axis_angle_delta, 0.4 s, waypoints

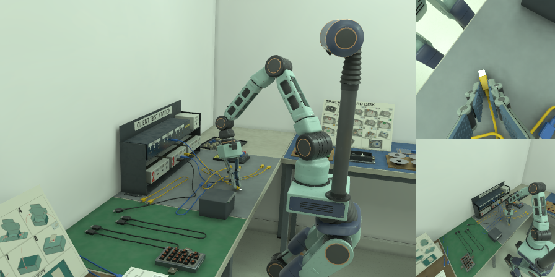R 362 -77 833, -29 24 -93, 65 76 0, 13. Base. Camera -81 1624 1536, 31 -91 -27, -95 -33 2

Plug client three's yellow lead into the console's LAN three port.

position: 2.8 -3.0 8.6; rotation: 0.00 0.00 -1.00 22.0; gripper: 0.0
base: 0.0 0.0 0.0
